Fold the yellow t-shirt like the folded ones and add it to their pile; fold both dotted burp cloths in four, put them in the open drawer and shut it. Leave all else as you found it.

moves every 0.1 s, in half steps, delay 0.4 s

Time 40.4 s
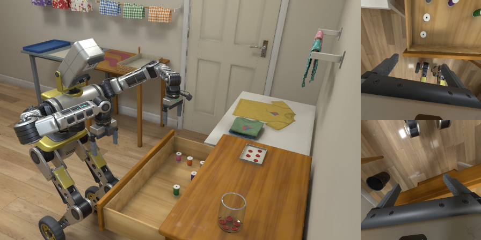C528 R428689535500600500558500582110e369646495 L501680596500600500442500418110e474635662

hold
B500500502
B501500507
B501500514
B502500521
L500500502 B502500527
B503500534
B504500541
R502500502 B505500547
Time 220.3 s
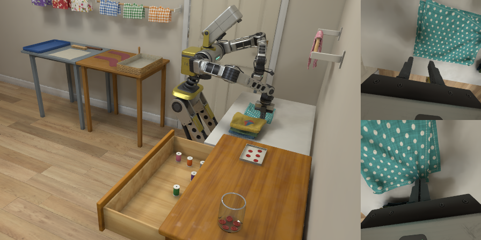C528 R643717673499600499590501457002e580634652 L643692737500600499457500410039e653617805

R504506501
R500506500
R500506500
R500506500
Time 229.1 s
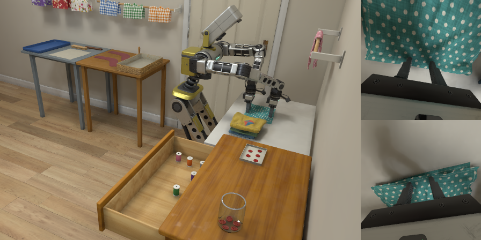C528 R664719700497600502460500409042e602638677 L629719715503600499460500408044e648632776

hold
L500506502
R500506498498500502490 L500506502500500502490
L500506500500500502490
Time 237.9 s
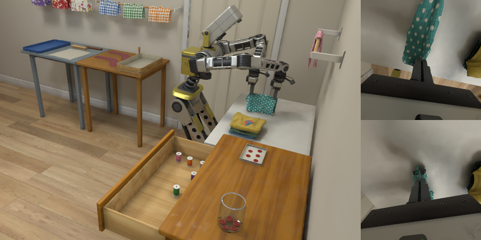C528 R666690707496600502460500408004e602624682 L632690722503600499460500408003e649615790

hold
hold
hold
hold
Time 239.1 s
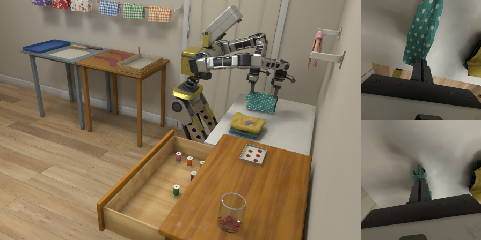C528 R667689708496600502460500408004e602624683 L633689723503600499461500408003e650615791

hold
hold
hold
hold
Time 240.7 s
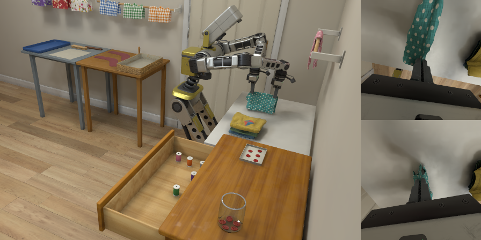C528 R667689708496600502460500408004e602624683 L633689723503600499461500408003e650615791

R494522481500500498500 L489526480500502502500
R493526477 L489526478
R491526477 L489526478
R491526477 L489526478500500500500
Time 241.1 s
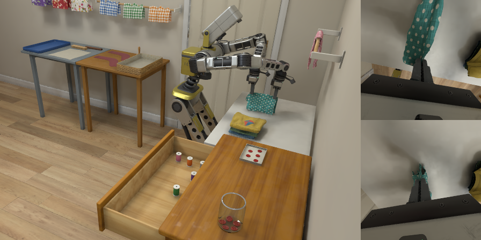C528 R666691706496600501460500408004e602624681 L632691721503600499460500408003e649616788

R490524475 L487526478
R490524475 L487526476
R490524475 L489526476
R490524475 L489526476
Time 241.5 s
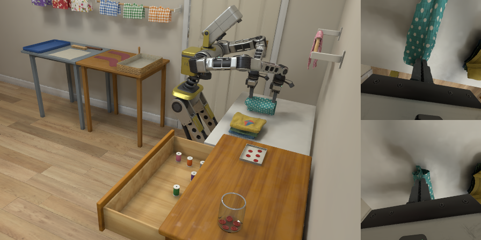C528 R664697702497600501460500408004e600626677 L630697717503600499460500408003e649620783

R490524475 L487526476
R490524475 L487526476
R490524475 L487526476
R490524475 L489526476
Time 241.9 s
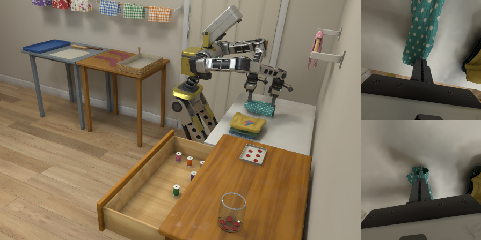C528 R662702697497600502460500408004e598628673 L628702712503600499460500408003e647623777

R490524475 L487526476
R490524475 L487526476
R490524475e491504488 L487524476
R490524475 L487524476
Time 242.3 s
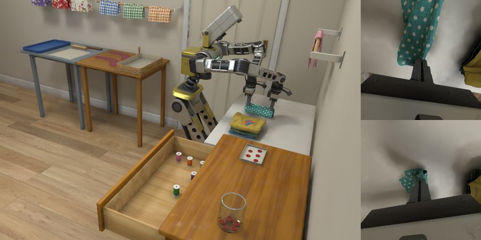C528 R660707692497600501460500408004e596630669 L625707707503600499460501408003e645627772

R490522475 L487524476
R489522476 L487526476
R490522475 L487524476
R491520477 L489520478
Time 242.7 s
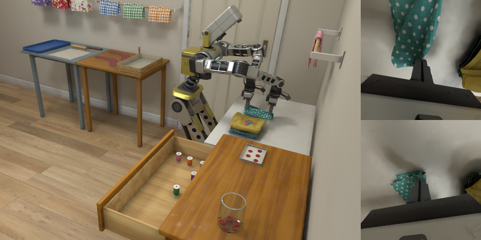C528 R658712687497600502460500408004e595631667 L623711702503600499460500408003e642631767

R492516481 L489518480
R495510485 L491514486
R495508489 L492512490
hold
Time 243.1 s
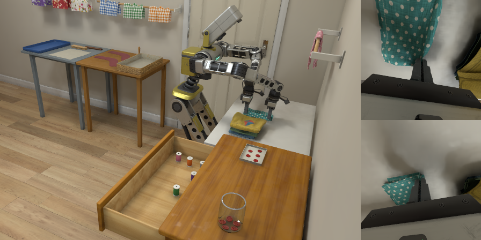C528 R655716682497600501460500408004e593634664 L621716697503600499460500408003e639635762

hold
hold
R498500490500502500517 L494504491500500500517
R492496481500502500527 L490500482500500500527
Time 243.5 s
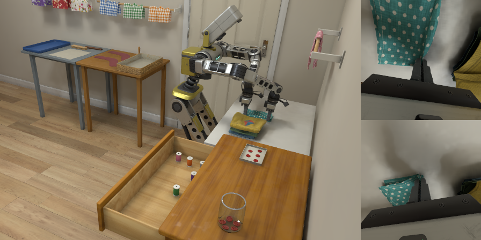C528 R654718680497600502460500408004e592634662 L620717695503600499460500408003e637636760

R486490474 L488492472
R486482472 L488482472
R492464481 L492466481
R497448497 L499450494
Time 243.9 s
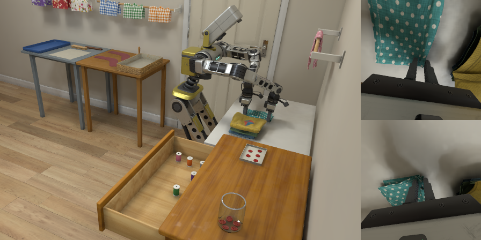C528 R653717677497600502459500409031e590634661 L618717693503600499460501408030e636637759

R501444506498498500500 L505444505498498498500
R504450507498496500497 L504450509498496498497
R505456511500494498500 L505456513500494498500
R505460513500492498500 L508460519500492498497e510464518
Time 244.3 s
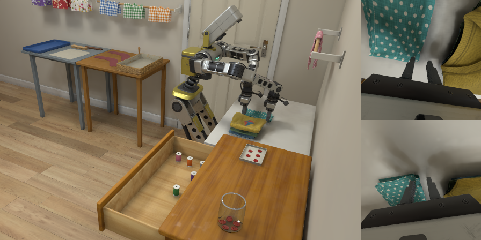C528 R651710674497600502459500409031e587630658 L617711689503600499460500408030e633634757

R507462515500492498500 L512462526500492498500
R509464521500490500496 L515464531498492498500
R509466523500490500500 L517466539498492498500
R511468524500492498500 L520466545500492498496
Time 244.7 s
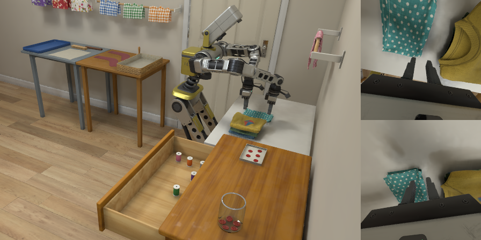C528 R652700676498600500463500407028e586625659 L618701692505600498464500407026e636627760

R512470528500492498500 L521470551500492498500
R513472530500492498497 L522474552500492498500
R513480530500494498500 L521480551500492498500
R510486526500494498500 L521486547500494498500
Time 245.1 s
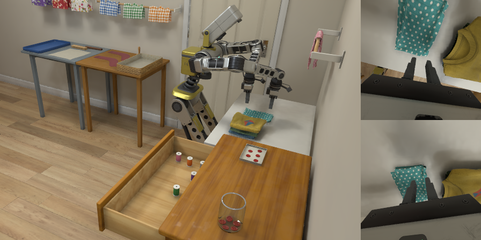C528 R654693681499600500470500405024e587621661 L622693700506600497469499405022e640620768

R509490521 L516490537500494500500
R505492515500496500500 L512494526
R504496507 L505496513
L501500506
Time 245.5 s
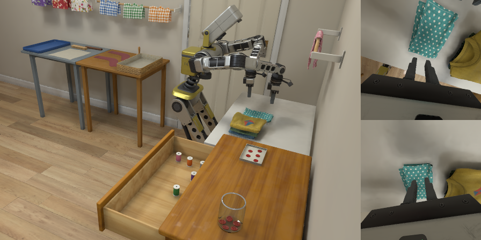C528 R657688687500600500475500403021e590619664 L626689711508600496474498403022e645615779

hold
hold
R500490500498492498500 L510490510498492498500
R502476498497484497500 L522478524495484497497e503476532
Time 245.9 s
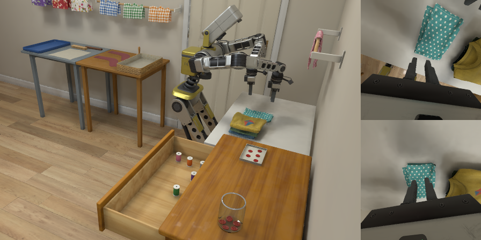C528 R658687689500600500476500403021e591619666 L628688715508600496476498403022e647615782

R505460497495476495500 L535464537493476495500
R507452496494470493500e491472504 L543456544493470495500
R509448496492466492500 L549452544491468496500
R509446496492466492497 L548452543490468494500
R509448496492468493500 L550452540492466493500
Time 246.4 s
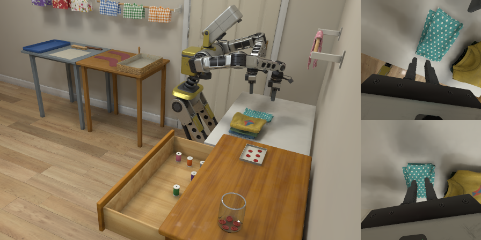C528 R658683689503600498486498401021e590617666 L632684719510599494486496401019e647611789

R509448496492468493500 L551452536493466495500
R509448496492468493500 L552452531491468496500
R511448495492468493500 L552450530490468494500
R511448495492468493500 L551448526492468493500
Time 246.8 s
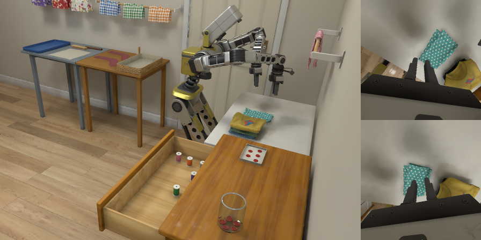C528 R660673688509599494508493401018e587611666 L641675727515598491507490401019e648605803

R511448495492468492500 L549448520491468496500e486480530
R513448495492470492500 L549448516489472498500
R513448495490474494500 L550448513487476499500
R516448497490476494500 L552448511485478499500
